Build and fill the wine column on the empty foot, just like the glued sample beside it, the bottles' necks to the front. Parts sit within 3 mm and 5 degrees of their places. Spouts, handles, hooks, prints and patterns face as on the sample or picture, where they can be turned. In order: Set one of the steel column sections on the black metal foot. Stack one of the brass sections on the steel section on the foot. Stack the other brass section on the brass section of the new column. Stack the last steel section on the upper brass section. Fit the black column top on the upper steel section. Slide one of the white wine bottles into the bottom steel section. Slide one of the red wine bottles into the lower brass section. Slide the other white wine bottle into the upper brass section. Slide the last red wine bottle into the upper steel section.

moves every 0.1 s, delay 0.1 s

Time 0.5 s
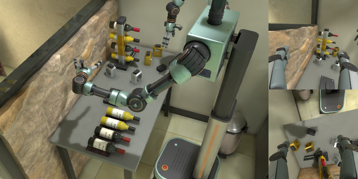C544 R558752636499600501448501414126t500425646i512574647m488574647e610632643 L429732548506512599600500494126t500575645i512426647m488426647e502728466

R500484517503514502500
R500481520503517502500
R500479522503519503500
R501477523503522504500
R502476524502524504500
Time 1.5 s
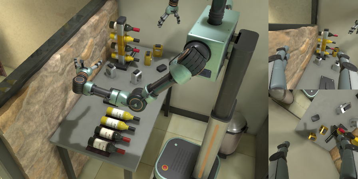C544 R558730657491599509403493477126t500425646i512574647m488574647e641656646 L429732548506512599600500494126t500575645i512426647m488426647e502728466

R505481509496526503500
R503482505495525503500e506542500
R501485502494523504500e500550502
R500486500493522503500e495548501
R500487498493520502500
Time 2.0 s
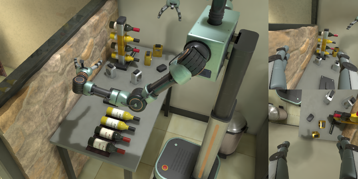C544 R558722661488599503403487521126t500425646i512574647m488574647e643676647 L429732548506512599600500494126t500575645i512426647m488426647e502728466

R499488495493517501500
R498489494494514500500
R496489493494513500500
R496490493495511500500
R497492494496508500500
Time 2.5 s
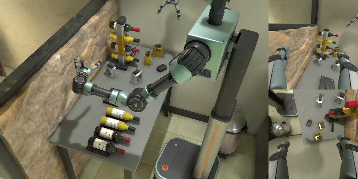C544 R556716658487599495412490546126t500425646i512574647m488574647e635691647 L429732548506512599600500494126t500575645i512426647m488426647e502728466

R498493494497506500500
R499495495498505500500
R500496497499503500500
R501498498499501500500
hold
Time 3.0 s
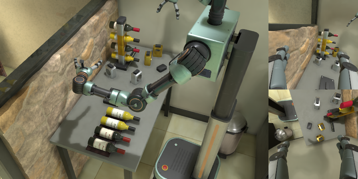C544 R554714657486599492416492553126t500425646i512574647m488574647e631695647 L429732548506512599600500494126t500575645i512426647m488426647e502728466

hold
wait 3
R502498498
R503498498
hold
hold
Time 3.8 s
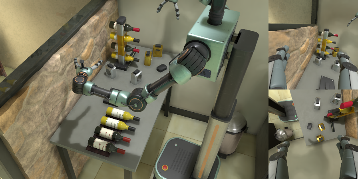C544 R555714657486599492415492553126t500425646i512574647m488574647e632694647 L429732548506512599600500494126t500575645i512426647m488426647e502728466

hold
B500501502
B499505512
B498512530
B496520548
B495524558
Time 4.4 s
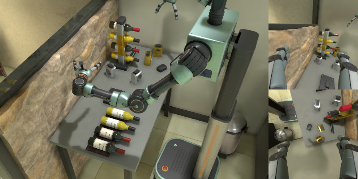C544 R547715653487599491413493548126t500425646i512574647m488574647e620694645 L427732537500513599600500500126t500575645i512426647m488426647e505728455

B494524558
B495520549
B497514533
B499506516
B499502512
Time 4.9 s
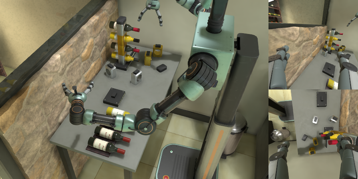C544 R521713628489599490406492533126t500425646i512574647m488574647e598694637 L422732494484512598599500516126t500575645i512426647m488426647e512728432

B497502521
R501500500 B496505537
B494509552
B493512562
B491513571
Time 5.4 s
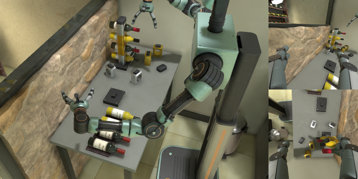C544 R508715618490599488403493522126t500425646i512574647m488574647e580694632 L425732473472513595596500528126t500575645i512426647m488426647e524728417

B491513576
B490513579
B491513576
B491512570
B492511564
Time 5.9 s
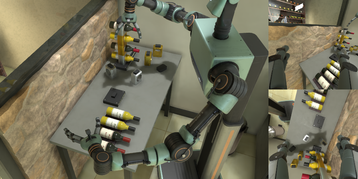C544 R483714581493599486400493495126t500425646i512574647m488574647e549694615 L442732420448512585585500552126t500575645i512426647m488426647e551728393

B493509553
B495507541
B497504527
B499502512
hold
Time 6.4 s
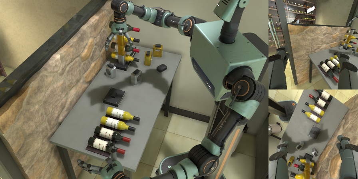C544 R474714558495599485402492480126t500425646i512574647m488574647e536694604 L458732392436512576576500565126t500575645i512426647m488426647e567728384

hold
hold
hold
hold
hold
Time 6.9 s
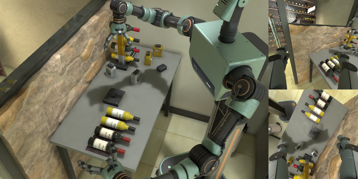C544 R474714558496599485402493480126t500425646i512574647m488574647e536694604 L457732393436512576576500565126t500575645i512426647m488426647e567728384

R502503500e498507498 L501502500e498502500
R501509501e498513498 L501508500e498508500
R502516500e498520498 L501515501e498516500
R502521500e499524498 L501522500e498521501
R502526500e501525500 L501527500e498522501
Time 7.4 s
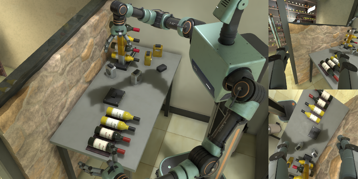C544 R474719558495599485402492480126t500425646i512574647m488574647e536700604 L458737393436512576576500565126t500575645i512426647m488426647e567734384

R502525500e501524500 L502525499e498521501
R502523500e500524499 L502523500e498521500
R502520501e499524498 L502520500e498520500
R502521501e499524498 L501520500e498520500
R502521500e499524498 L501521500e498521500
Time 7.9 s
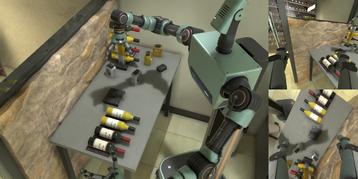C544 R474732558495599485402492480126t500425646i512574647m488574647e537711605 L458750393436512576576500565126t500575645i512426647m488426647e567746384

R502520500e498524498 L501520500e498520500
R502520500e498525498 L502520500e498521500
R502520500e498524498 L502520499e498520500
R502519500e498524498 L501519499e498520500
R502520500e498524498 L501520500e498520500
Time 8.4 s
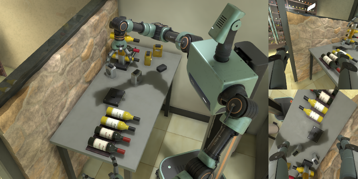C544 R474743558495599485402492480126t500425646i512574647m488574647e537722605 L458761393436512576576500565126t500575645i512426647m488426647e567756384

R502519500e498524498 L501519500e498520500
R502518500e497525497 L502517500e499520500
R502511500e495523496 L501511500e499518499
R502505500e496515496 L501505500e499510499
hold
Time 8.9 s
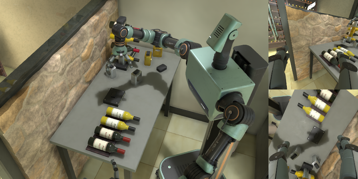C544 R474752558495599485402492480126t500425646i512574647m488574647e536732604 L457770393436512576576500565126t500575645i512426647m488426647e567766384

hold
hold
hold
R496502507500503500500t500503500i500497500m500497500
R489505515499507499500t500512500i500489500m500489500
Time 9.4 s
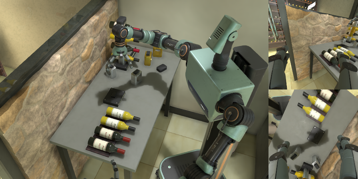C544 R473752559495599485402492481126t500426646i512573647m488573647e536732604 L458770393436512576576500565126t500575645i512426647m488426647e567766384

R482509526499512498500i500488500m500488500
R478513534500515498500t500510499i500489499m500489499
R477517540500518498500t500507499i500491499m500491499
R477519543500518498500t500506500i500496500m500496500
R480521544500518498500t500500501i500498500m500498500
